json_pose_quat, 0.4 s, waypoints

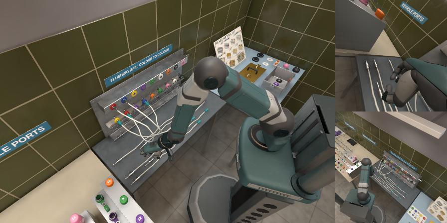R 538 106 100, 4 3 -100, 99 15 4, 7, tips 17 30 106, 18 61 107, 7 43 74. Base. Camera 335 516 983, 18 -63 -75, -96 -28 1
{"arm": {"position": [0.538, 0.106, 0.100], "rotation": [0.005, 0.650, 0.760, 0.023], "gripper": 0.007, "thumb": [0.017, 0.030, 0.106], "index": [0.018, 0.061, 0.107], "middle": [0.007, 0.043, 0.074]}, "base": [0.000, 0.000, 0.000]}

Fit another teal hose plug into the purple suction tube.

{"arm": {"position": [0.511, 0.078, 0.043], "rotation": [-0.043, 0.740, 0.666, 0.086], "index": [0.017, 0.062, 0.107], "middle": [0.006, 0.043, 0.074]}, "base": [0.000, 0.000, -0.001]}
